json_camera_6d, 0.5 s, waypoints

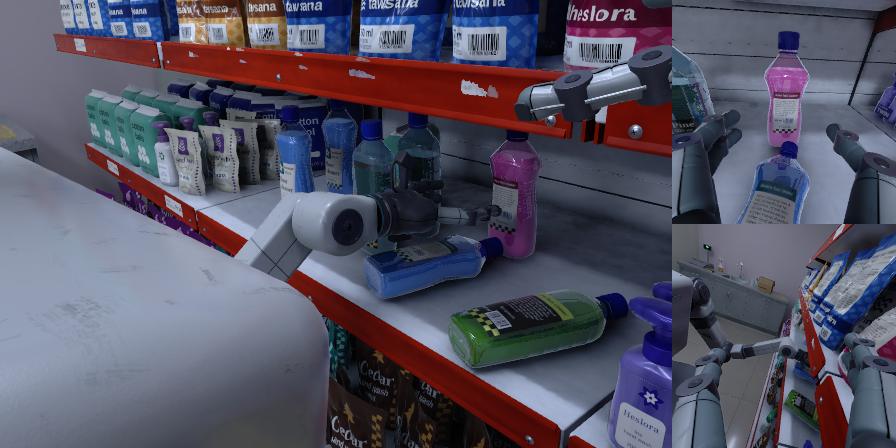R 155 -108 321, -62 -11 78, 65 -62 43, 126, tips 0 -75 146, 12 74 147, -12 74 147. L 186 -34 852, 82 -14 56, 57 28 -77, 95, tips 0 56 146, 12 -56 147, -12 -56 147. Camera 422, -6 -92 -38
{"right": {"position": [0.155, -0.108, 0.321], "rotation": [-0.436, -0.776, -0.455, 0.652, -0.622, 0.435], "gripper": 0.126, "thumb": [0.000, -0.075, 0.146], "index": [0.012, 0.074, 0.147], "middle": [-0.012, 0.074, 0.147]}, "left": {"position": [0.186, -0.034, 0.852], "rotation": [0.051, -0.949, -0.313, 0.573, 0.284, -0.769], "gripper": 0.095, "thumb": [0.000, 0.056, 0.146], "index": [0.012, -0.056, 0.147], "middle": [-0.012, -0.056, 0.147]}}

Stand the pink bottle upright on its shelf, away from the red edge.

{"right": {"position": [0.156, -0.108, 0.321], "rotation": [-0.437, -0.776, -0.455, 0.652, -0.622, 0.435], "gripper": 0.126, "thumb": [0.000, -0.075, 0.146], "index": [0.012, 0.074, 0.147], "middle": [-0.012, 0.074, 0.147]}, "left": {"position": [0.180, -0.032, 0.848], "rotation": [0.058, -0.951, -0.305, 0.576, 0.282, -0.768], "gripper": 0.096, "thumb": [0.000, 0.057, 0.146], "index": [0.012, -0.056, 0.147], "middle": [-0.012, -0.056, 0.147]}}
